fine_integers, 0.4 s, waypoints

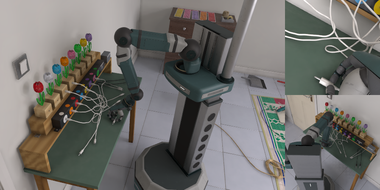R 401 -172 2, 18 16 -97, 66 -75 0, 1, tips 18 34 106, 19 55 108, 6 44 64. Base. Camera 877 855 1040, -44 -68 -59, -86 50 7
40066,-17224,151,-28389,-10663,-3481,55,1815,3436,10607,1918,5536,10806,632,4446,6438,0,0,0

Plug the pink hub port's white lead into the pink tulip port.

40046,-16284,6522,-28150,-9562,-3883,0,1816,4185,10314,2020,4572,10301,632,4448,6427,-1,-1,0
